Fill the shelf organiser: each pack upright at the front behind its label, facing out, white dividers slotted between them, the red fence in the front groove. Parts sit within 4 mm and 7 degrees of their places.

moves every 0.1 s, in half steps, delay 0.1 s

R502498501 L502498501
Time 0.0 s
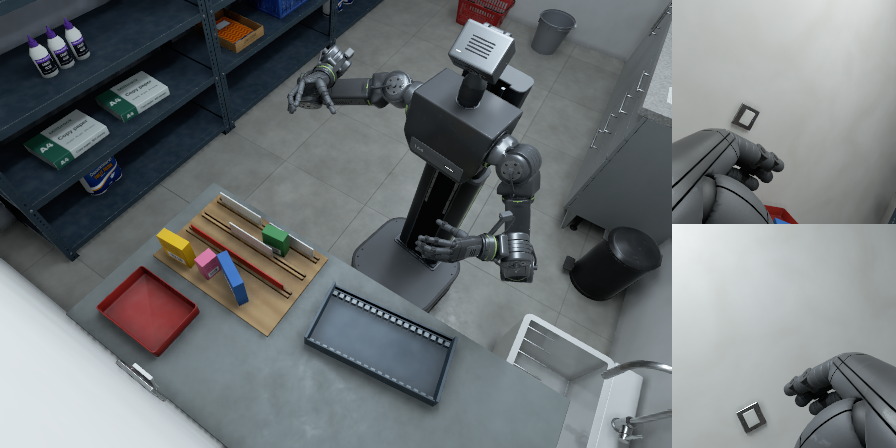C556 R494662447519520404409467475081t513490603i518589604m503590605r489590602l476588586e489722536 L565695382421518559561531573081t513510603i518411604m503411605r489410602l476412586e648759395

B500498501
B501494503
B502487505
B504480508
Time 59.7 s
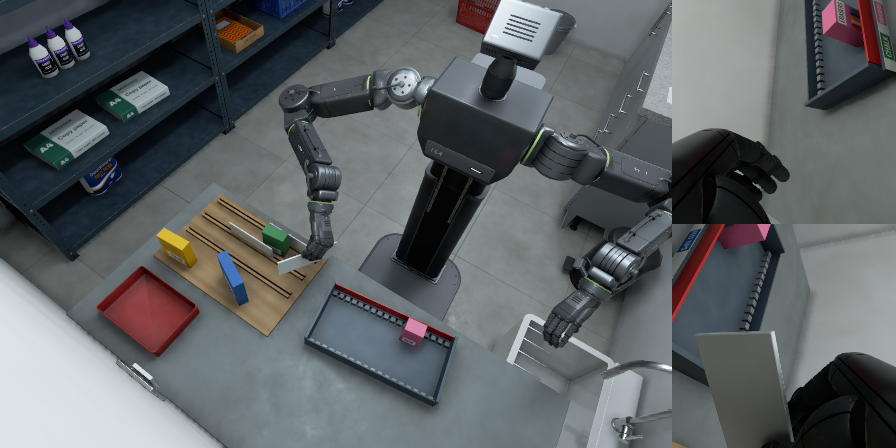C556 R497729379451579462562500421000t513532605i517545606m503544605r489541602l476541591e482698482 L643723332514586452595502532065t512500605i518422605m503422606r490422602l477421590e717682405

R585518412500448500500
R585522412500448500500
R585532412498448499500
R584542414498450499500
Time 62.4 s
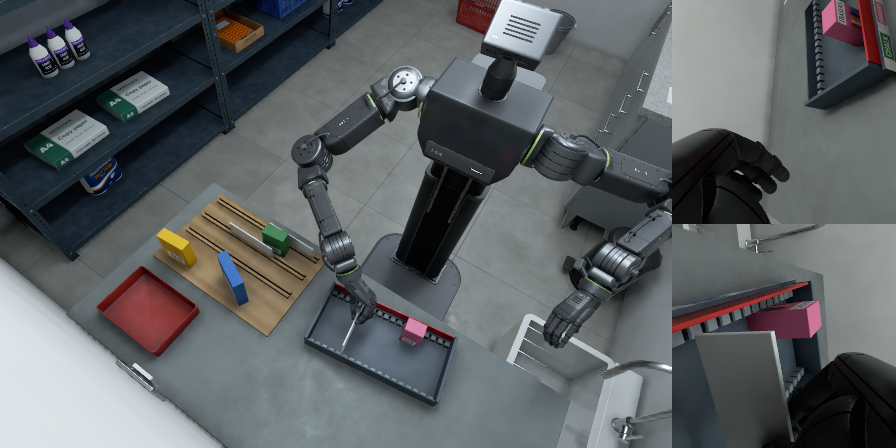C556 R526752350479580444596506472000t512532605i517545606m503544605r489541602l476541591e494708451 L643723332514586452595502532065t512500605i518422605m503422606r490422602l477421590e717682406

R500540500
R500534500
R499528502
R498524504
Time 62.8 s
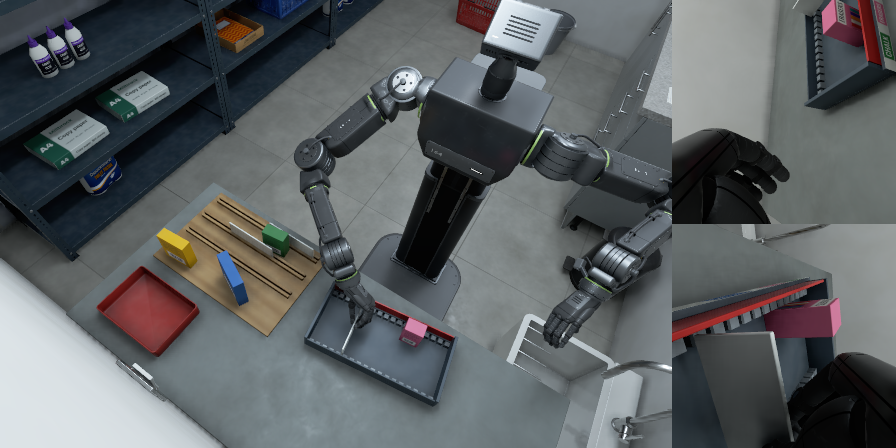C556 R526758350479580444596506472000t512532605i517545606m503544605r489541602l476541591e495710450 L643723332514586452595502532065t512500605i518422605m503422606r490422602l477421590e717682406

R500522504
R501522503
R501520503
R499514502
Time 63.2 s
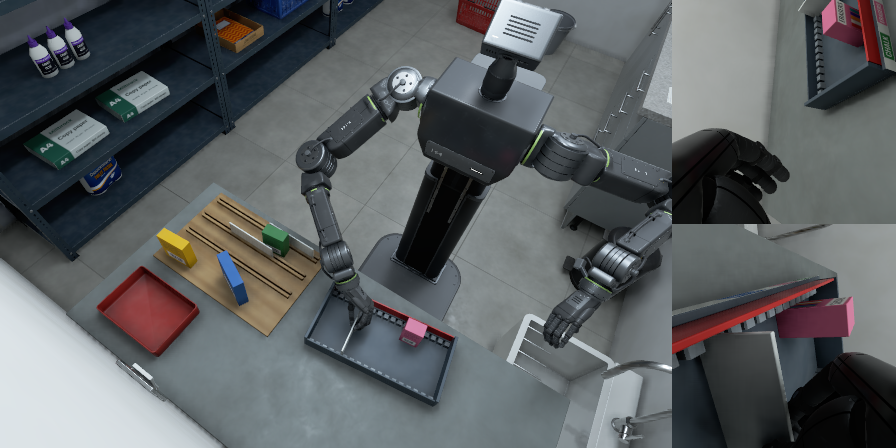C556 R526762350479580444596506472000t512532605i517545606m503544605r489541602l476541591e496712450 L643723332514586452595502532065t512500605i518422605m503422606r490422602l477421590e717682406

hold
hold
hold
Rt500506498i500495498r500499499
Rt501500500i500499500m500499500r500500501
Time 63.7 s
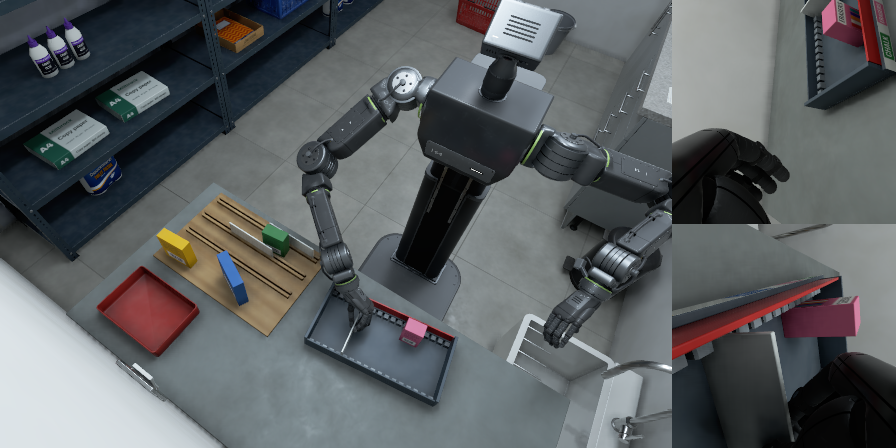C556 R526763350479580444596506472000t512532605i517545606m503544605r489541602l476541591e497713450 L643723332514586452595502532065t512500605i518422605m503422606r490422602l477421590e717682406

Rt500499500i500501500m500501500r500501500l500501500
Rt500499500i500502500m500502500r500502500l500502500
Rt499498500i500503500m500503500r500503499l500503500
Rt500497500i500503500m500504500r500504500l500504500
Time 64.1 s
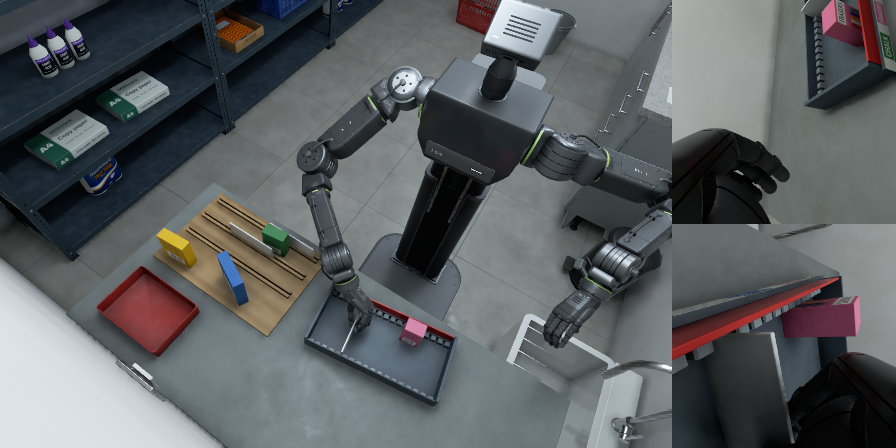C556 R526763350479580444596506472003t513530605i517546606m503545605r489542602l477542591e497713450 L643723332514586452595502532065t512500605i518422605m503422606r490422602l477421590e717682406

Rt500495499i500506499m500506500r500509500l500509500
Rt500497499i500504499l500507500
Rm500503501l500506500
Rl500504500
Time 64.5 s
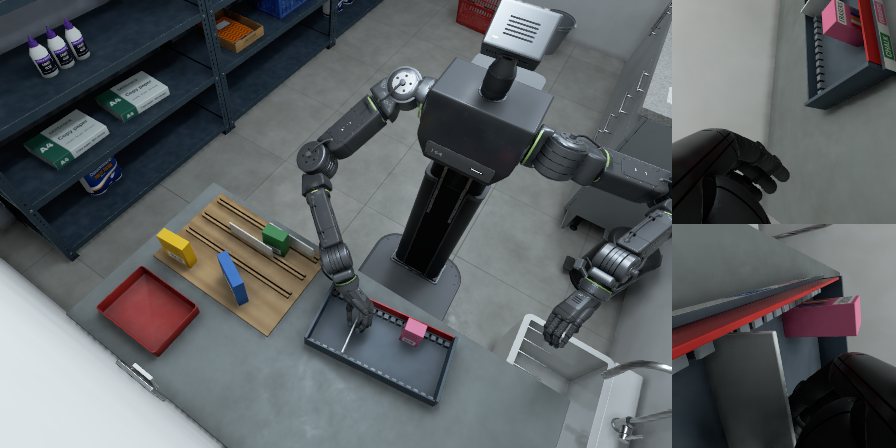C556 R526764350479580444596506472012t512527604i517551605m503551605r489550602l477550591e497713450 L643723332514586452595502532065t512500605i518422605m503422606r490422602l477421590e717682406

Ri501500500
hold
R501490503
R501474503
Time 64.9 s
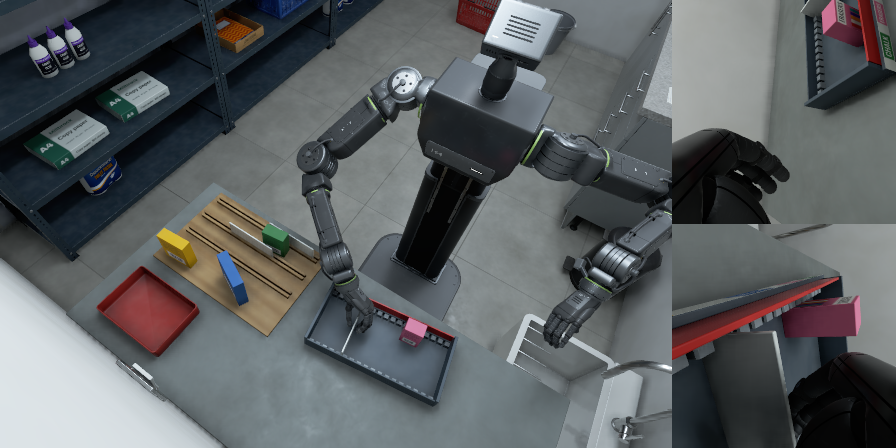C556 R526764350479580444596506472013t512526604i518552605m503552606r489552602l477553591e497713450 L643723332514586452595502532065t512500605i518422605m503422606r490422602l477421590e717682406

R493452505500502500500
R480432508500508500500
R458426516500520500500t500498500i500502500m500502500r500502500l500503500
R432434525501534498500
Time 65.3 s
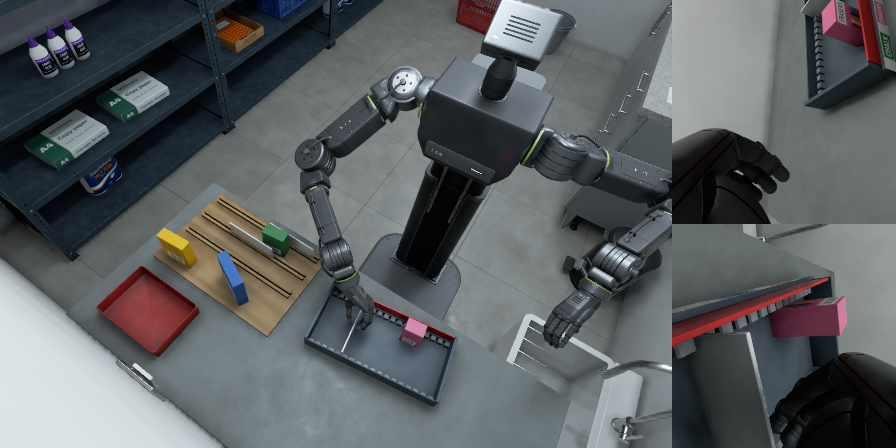C556 R524756350478580445595506470013t512526604i518552605m503552606r489552602l477554591e494709452 L643723332514586452595502532065t512500605i518422605m503422606r490422602l477421590e717682406

R414448534502544496500r500502500e463470548
R405462538502550496500
R403472541502552496500
R406478545502552496500
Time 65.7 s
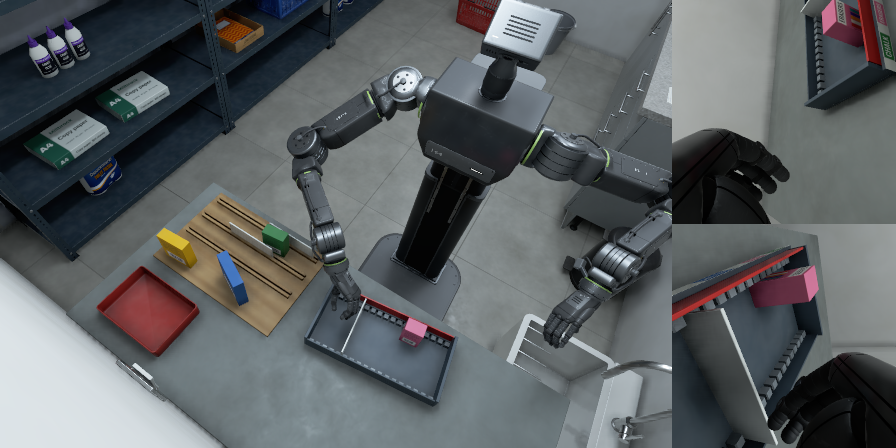C556 R513748355468581451587505452017t512525604i518554605m503554606r489554602l477556591e489706458 L643723332514586452595502532065t512500605i518422605m503422606r490422602l477421590e717682406

R407484548502552496500
R410484550501552498500
R412488551501552498500
R415490554501552498500
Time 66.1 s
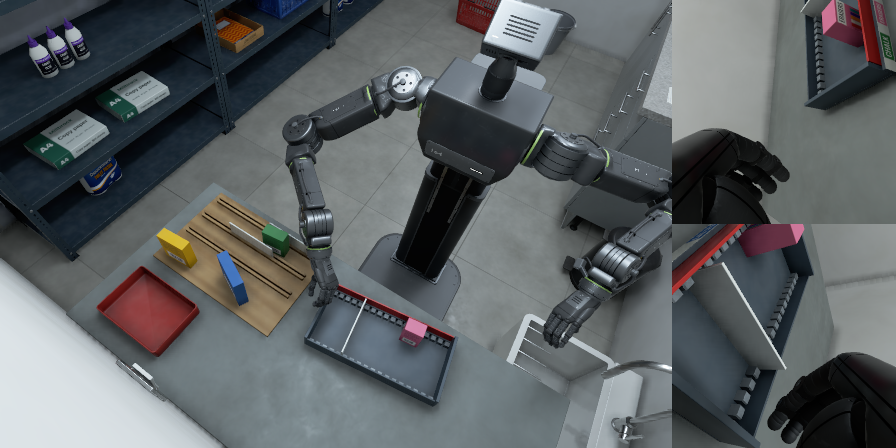C556 R497745362457582463570504428017t512525604i518554605m503554606r489554602l477556591e486704467 L643723332514586452595502532065t512500605i518422605m503422606r490422602l477421590e717682406

R415492557499552497500
R419494559499552497500
R420496562500552496500
R422498565500552496500
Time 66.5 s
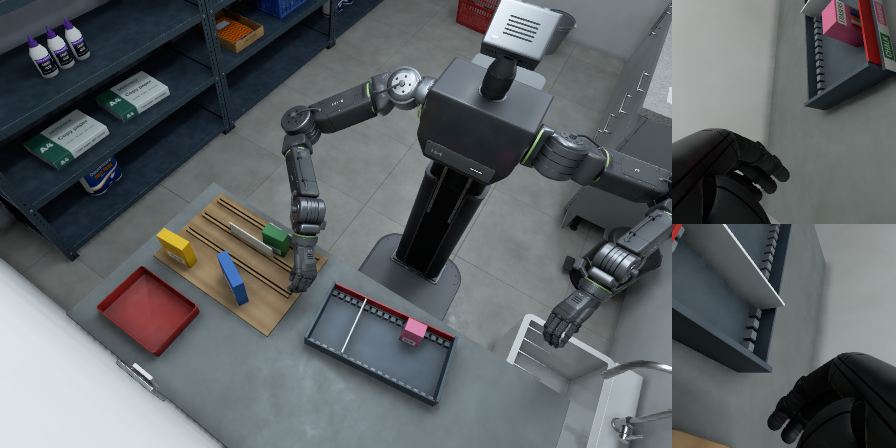C556 R483744371449583477546503411017t512525604i518554605m503554606r489554602l477556591e484703475 L643723332514586452595502532065t512500605i518422605m503422606r490422602l477421590e717682406

R424498566499552497500
R427500570499552497500
R428502572499552497500
R429502573499550497500
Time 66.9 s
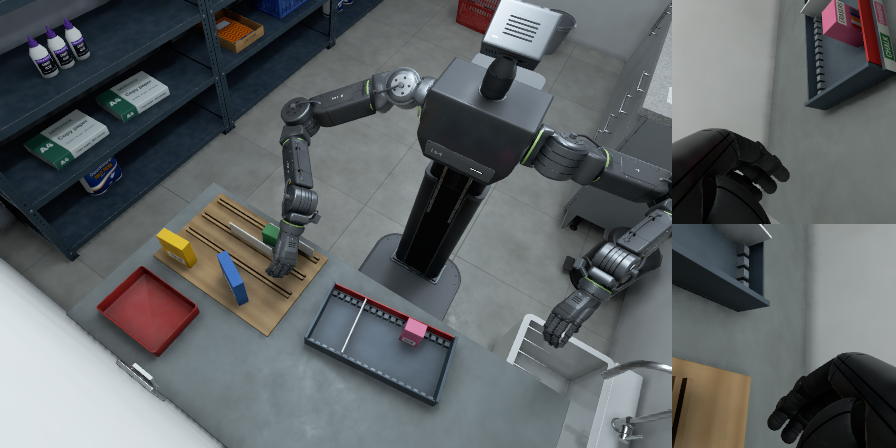C556 R469744384447585494515502401017t512525604i518554605m503554606r489554602l477556591e484702485 L643723332514586452595502532065t512500605i518422605m503422606r490422602l477421590e717682405

R434506578499550497500
R434506581499552497500
R435510583498552499500
R437512584498552499500e498480538
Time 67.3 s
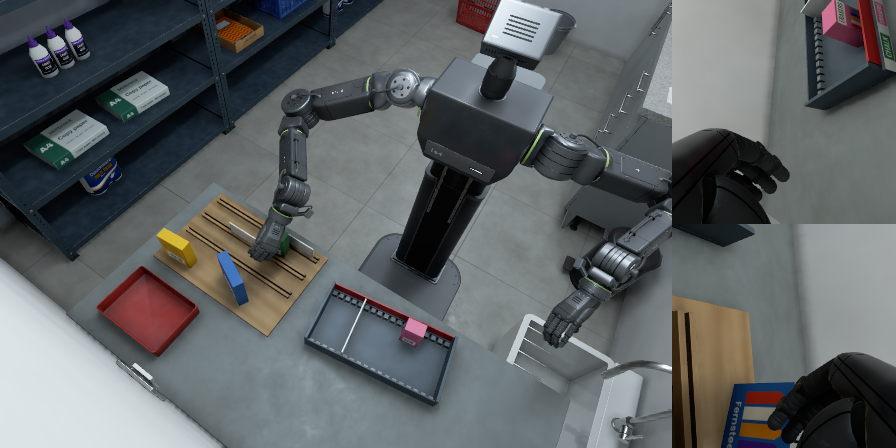C556 R459745395449586506490501401017t512525604i518554605m503554606r489554602l477556591e484700490 L643723332514586452595502532065t512500605i518422605m503422606r490422602l477421590e717682405

R441518586498550499500
R446522585499548497500
R455528576499542497500
R466532559498532499500
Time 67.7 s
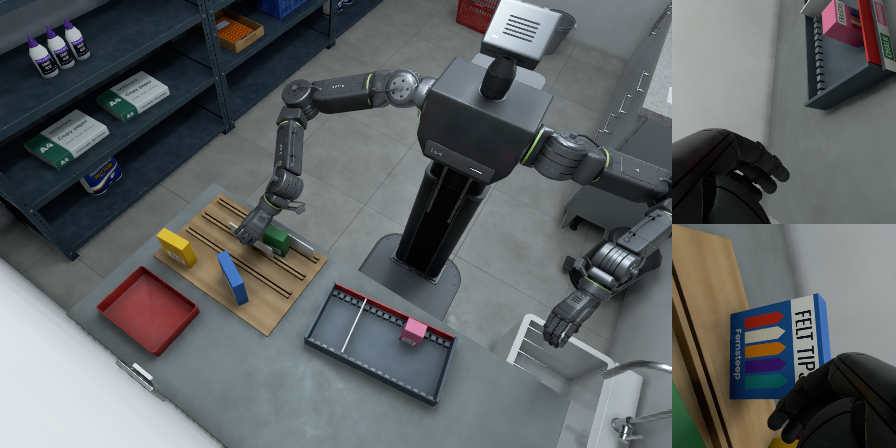C556 R449748409453586520462500408017t512525604i518554605m503554606r489554602l477556591e484697497 L643723332514586452595502532065t512500605i518422605m503422606r490422602l477421590e717682405

R478530541500522500500
R490520524500512500500
hold
hold
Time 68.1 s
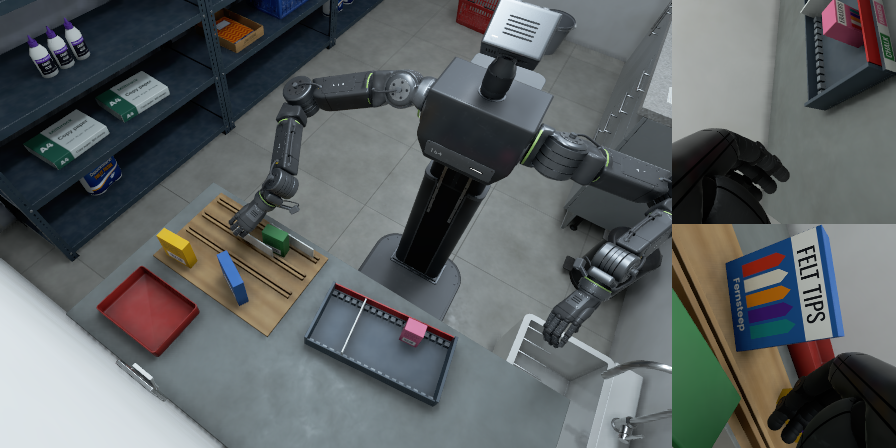C556 R444753418458587526448500415017t512525604i518554605m503554606r489554602l477556591e484697499 L643723332514586452595502532065t512500605i518422605m503422606r490422602l477421590e717682405

hold
hold
hold
R503500499
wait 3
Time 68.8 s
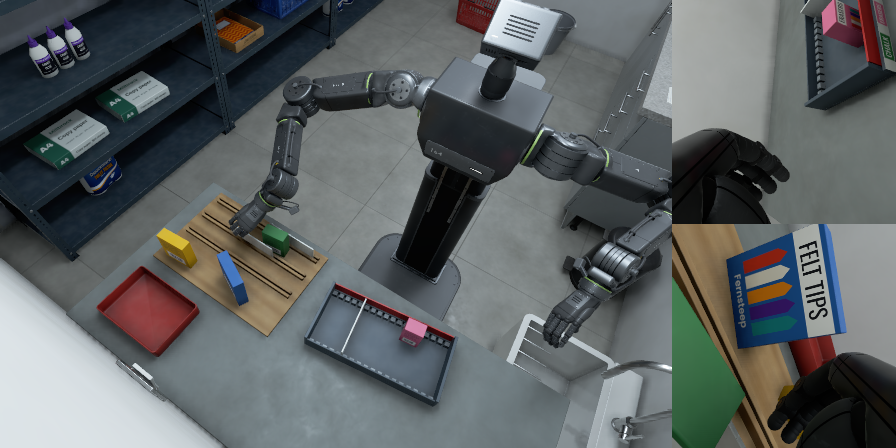C556 R445753418458587526448500415017t512525604i518554605m503554606r489554602l477557591e484697499 L643723332514586452595502532065t512500605i518422605m503422606r490422602l477421590e717682405

R504512502
R504526502
R504540502
R502544501499500502500
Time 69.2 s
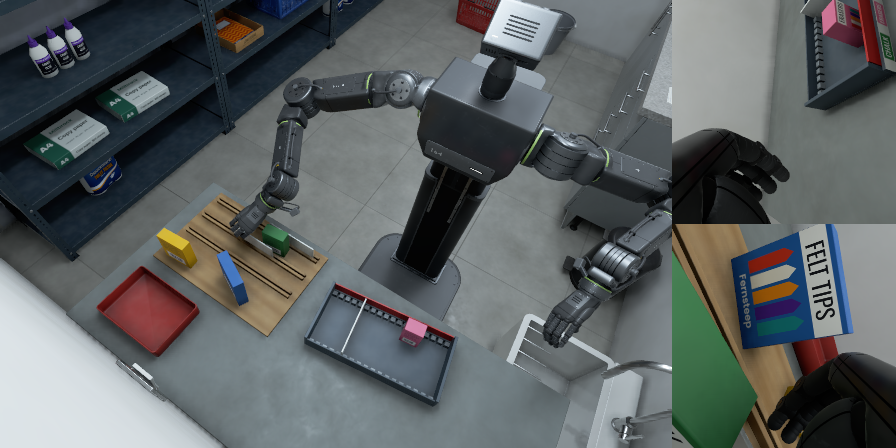C556 R445756417458587526448500415017t512525604i518554605m503554606r489554602l477557591e485698499 L643723332514586452595502532065t512500605i518422605m503422606r490422602l477421590e717682405

R502540501
R502532501
R501520503
hold
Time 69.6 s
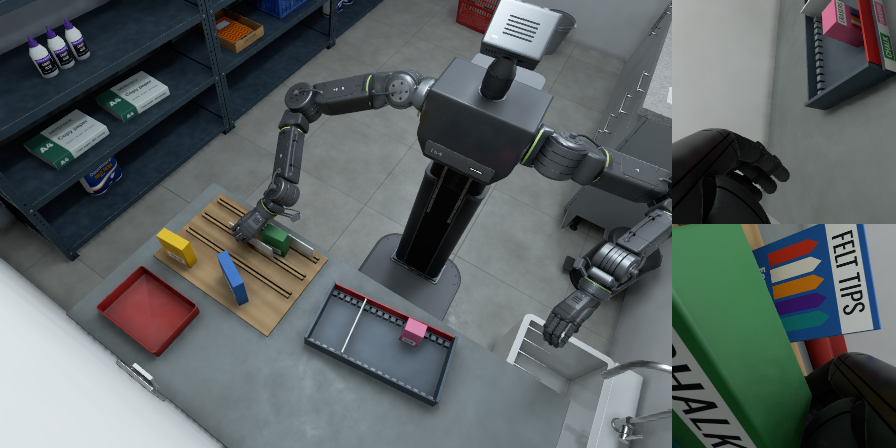C556 R445762417457587526448500415017t512525604i518554605m503554606r489554602l477557591e486702498 L643723332514586452595502532065t512500605i518422605m503422606r490422602l477421590e717682405

hold
Rt500502500i500497500m500497500r500497500l500497500
Rt500504500i500495500m500494500r500495500l500495500
Rr500495500
Rt500504500i500495500m500494499r500495500l500495500
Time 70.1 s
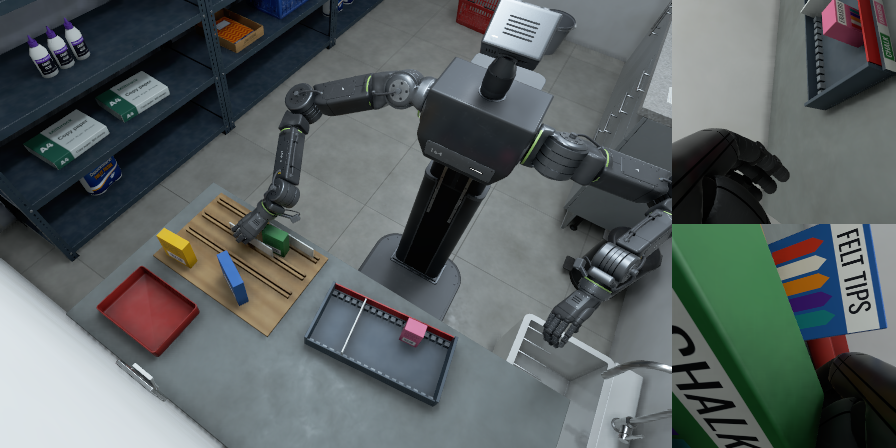C556 R445763417457587526448500415013t512526604i518552605m503551606r489552602l476554591e486702498 L643723332514586452595502532065t512500605i518422605m503422606r490422602l477421590e717682405

Rt500503500i500495500m500494499r500495500l500495500
Rt500503500i500495500m500495500r500495500l500495500
Rt500504500i500494500m500496500r500495500l500495500
Rt500501500i500498500m500501500r500494500l500494500
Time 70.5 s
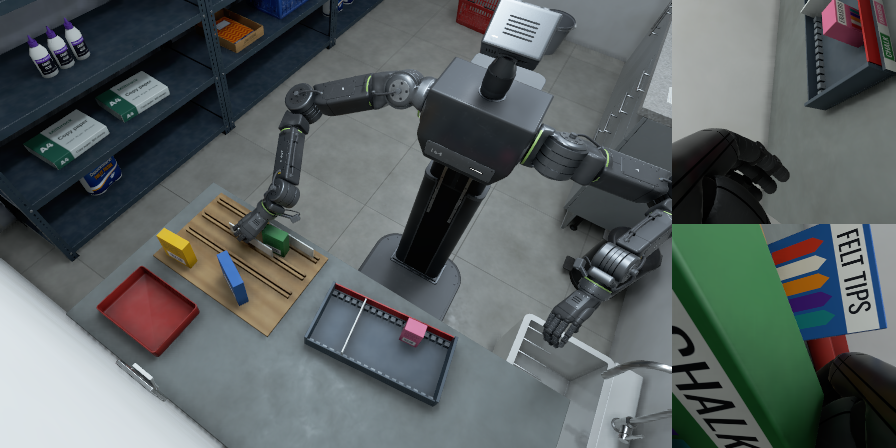C556 R445763417457587526448500415003t512530604i518545606m503544605r489545602l476547592e486702498 L643723332514586452595502532065t512500605i518422605m503422606r490422602l477421590e717682405

Rt501505499i499498499m500499499l501495500
Rt501510496i499496497m500498498
Rt502513495
R501496503i500497497r501497499l500499500
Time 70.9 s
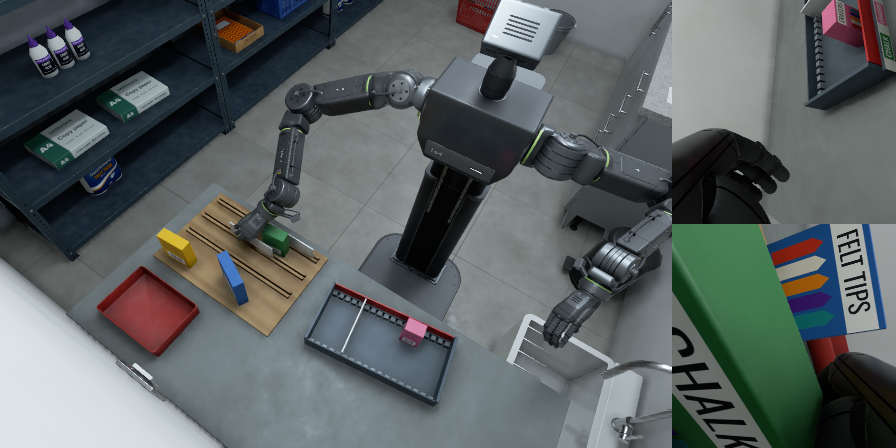C556 R445763417457587526448500415001t512530604i517543606m503543605r489542603l477542592e486702498 L643723332514586452595502532065t512500605i518422605m503422606r490422602l477421590e717682405

R502492501t501513496i500494498m500496499l500498500
R502480501r501496498
R504466497
R509446487500494500500
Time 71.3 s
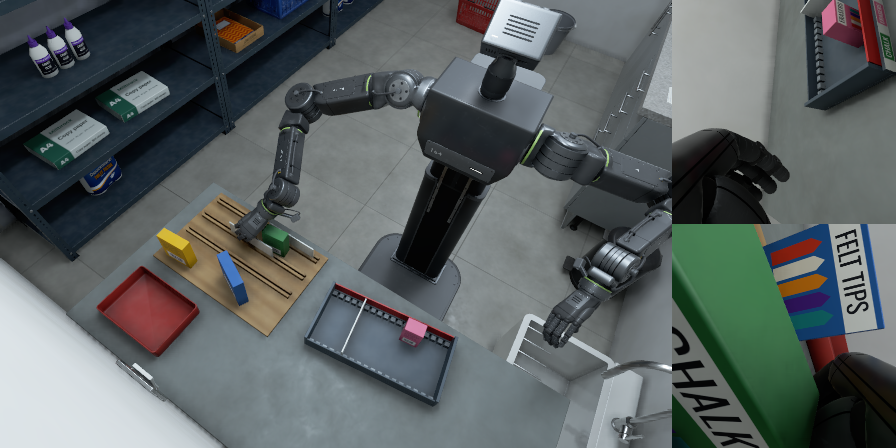C556 R445762417457586526448500415000t513531604i518543605m503543605r489542603l477541592e486702498 L643723332514586452595502532065t512500605i518422605m503422606r490422602l477421590e717682405

R519430472500488500500i499495498r501497499
R541430445500474500500t501514495
R558438420500462500500
R574454403500452500500
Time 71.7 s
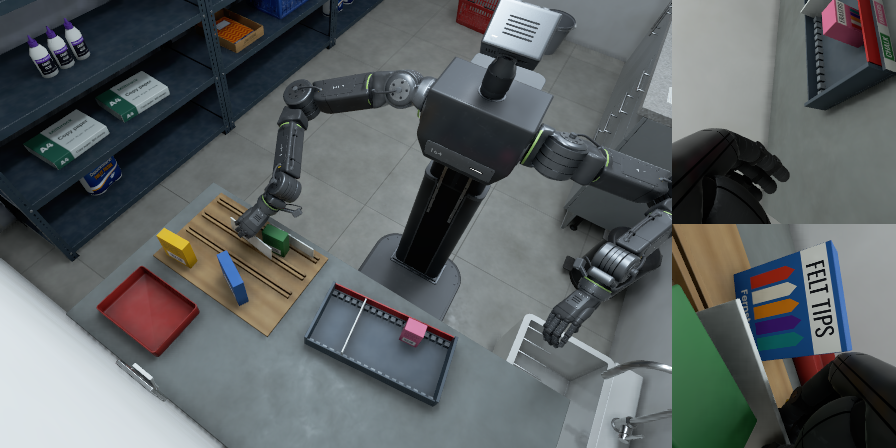C556 R448752413456586523453500412000t513531604i518544606m503542605r490540602l477540592e485699497 L643723332514586452595502532065t512500605i518422605m503422606r490422602l477421590e717682405

R580464400500450500500i499492497r500499499
R585474400498448499500
R586476403498448499500e500514441
R586480406498448499500
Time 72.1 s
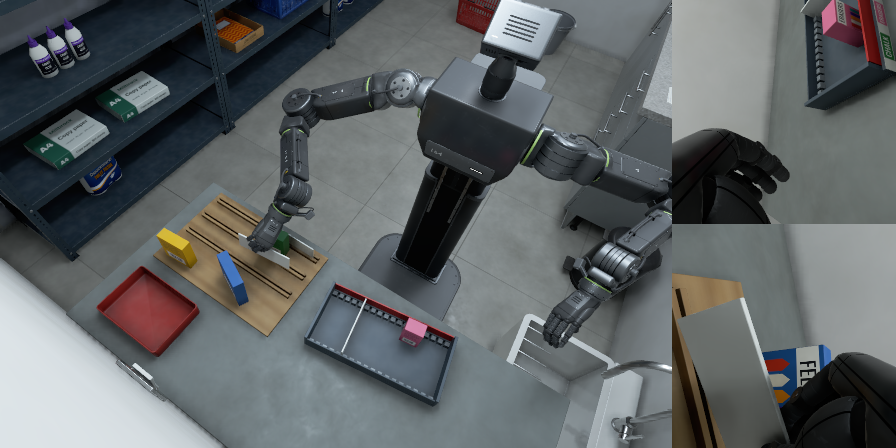C556 R460746397451586511478500402000t513531604i517544606m503542605r490540602l477540592e484702490 L643723332514586452595502532065t512500605i518422605m503422606r490422602l477421590e717682405

R589482409500448500500
R592486413500448500500t499512496r500501500
R593486414498448499500
R594488416498450499500
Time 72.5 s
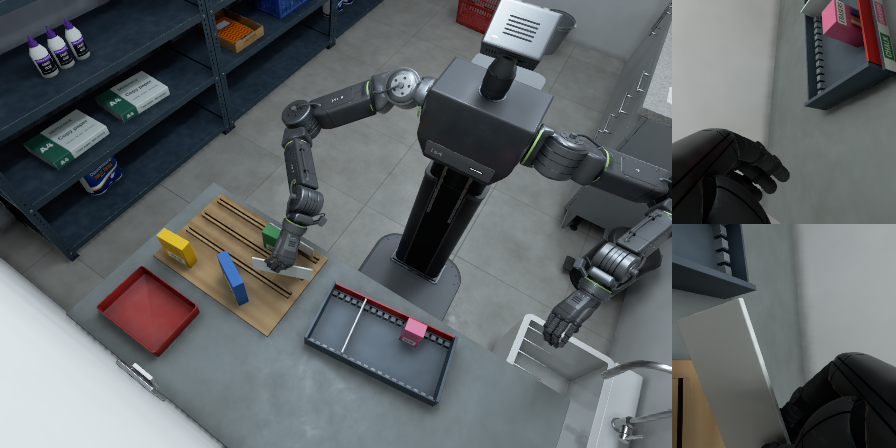C556 R474743381450586497508500400000t513531604i517544606m503542605r490540602l477540592e485704479 L643723332514586452595502532065t512500605i518422605m503422606r490422602l477421590e717682405

R597490420498450499500
R599492424498448499500
R600492426500448500500
R603492430498448499500
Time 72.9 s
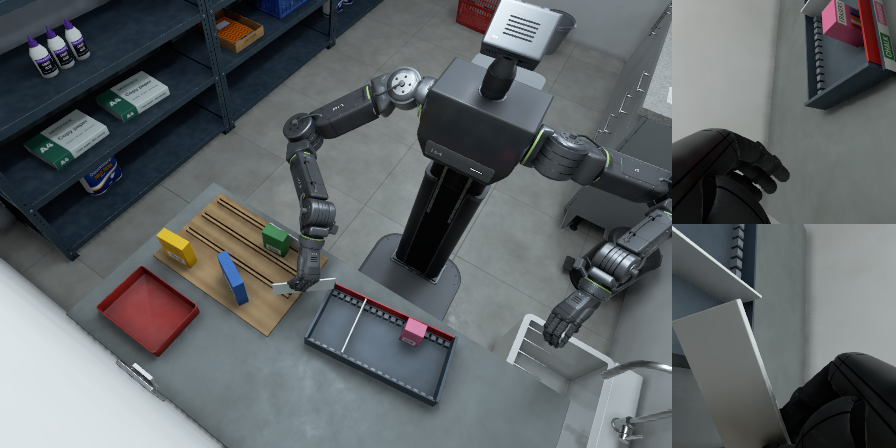C556 R489742366453586482535500406000t513531604i517544606m503542605r489541602l477540592e487706468 L643723332514586452595502532065t512500605i518422605m503422606r490422602l477421590e717682405

R604494433500450500500
R607494435498448499500
R608496437500448500500
R612498439498448499500
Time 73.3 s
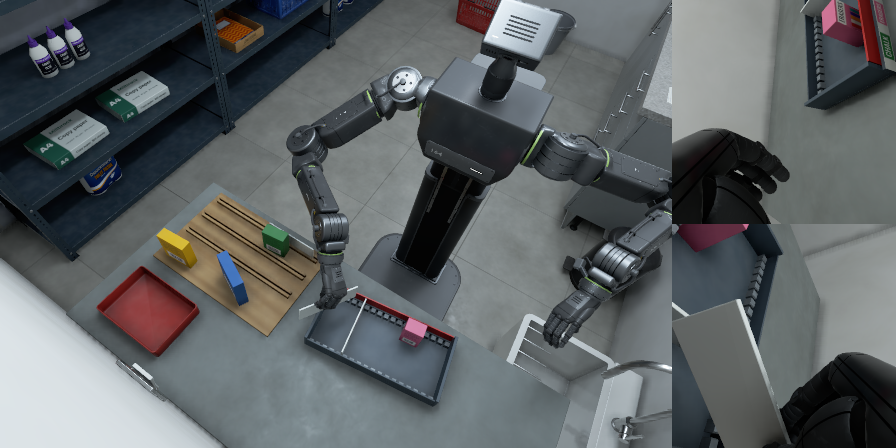C556 R507741354460586470561500421000t513531604i517544606m503542605r489541602l477540592e490707457 L643723332514586452595502532065t512500605i518422605m503422606r490422602l477421590e717682406

R612498442499450497500
R615500446499450497500
R616500448500450500500
R613502454500450500500e550490423
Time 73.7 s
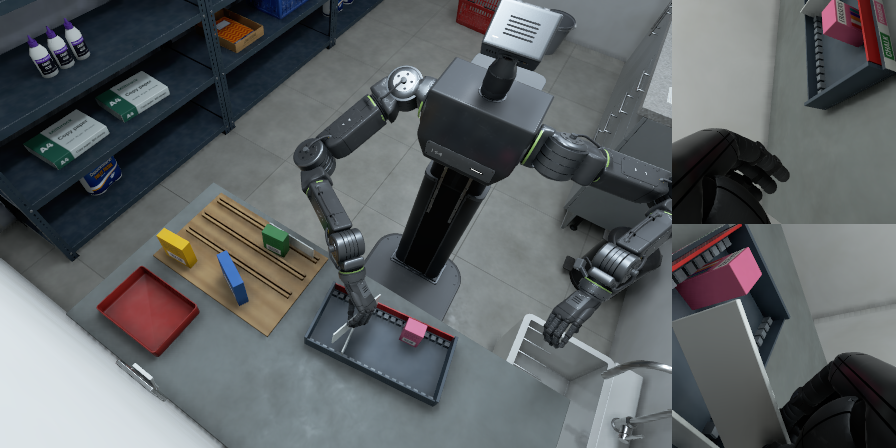C556 R528741342472587458583500444000t513531604i517544606m503542605r489542602l477540592e498706441 L643723332514586452595502532065t512500605i518422605m503422606r490422602l477421590e717682406

R603508460500454500500e553492431
R577520471498466499500e544500451
R550530483498480499500
R523528494
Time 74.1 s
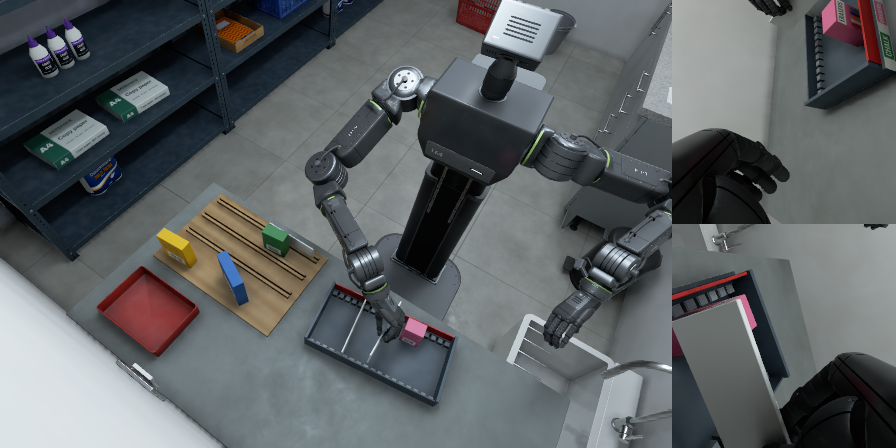C556 R543742336482587454593500464000t513531604i517544606m503542605r489542602l477540592e504705432 L643723332514586452595502532065t512500605i518422605m503422606r490422602l477421590e717682406

hold
hold
hold
hold
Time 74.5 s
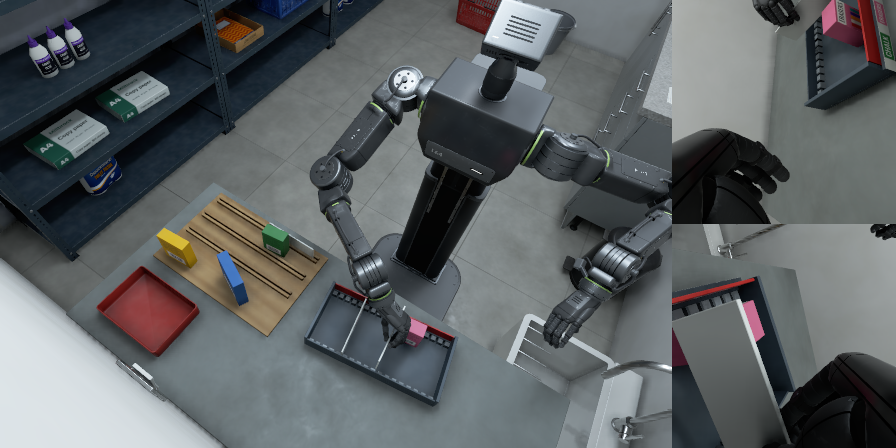C556 R546746335484586452595500468000t513531604i517544606m503542605r489542602l477540592e507707431 L643723332514586452595502532065t512500605i518422605m503422606r490422602l477421590e717682406

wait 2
R497498505
Rt498512495i500493497m501496498
hold
R498498504
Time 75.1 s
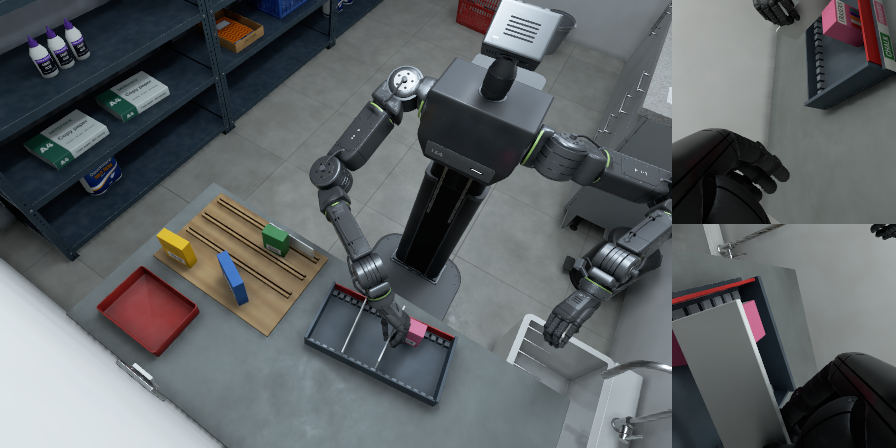C556 R546746335484586452595500468000t512531604i518544606m503542605r489542602l477540592e506707431 L643723332514586452595502532065t512500605i518422605m503422606r490422602l477421590e717682406

hold
hold
R506500501501496498500
R516500500
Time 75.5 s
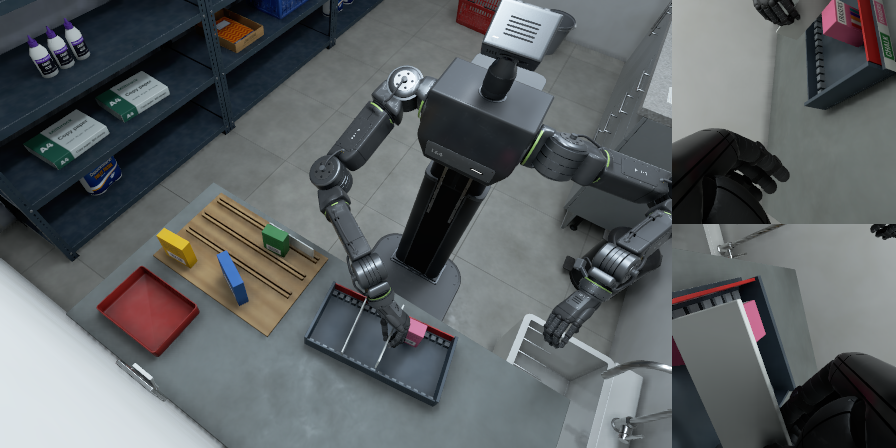C556 R545746335484586452595500468000t512531604i518544605m504543605r489542602l477540592e506707431 L643723332514586452595502532065t512500605i518422605m503422606r490422602l477421590e717682406

R522502498502494496500
R523508499504494497500
R520530497t499512496i499494498r500501500
R515554497
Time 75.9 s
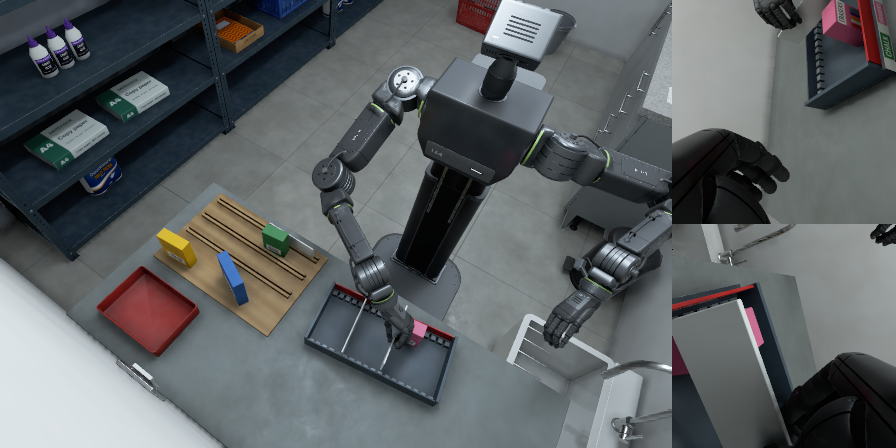C556 R549748334487588454596499471000t512531604i518544605m504543605r489542602l477540592e509707429 L643723332514586452595502532065t512500605i518422605m503422606r490422602l477421590e717682406

R511560497
R509550496r500498499
R505536498
R503528499
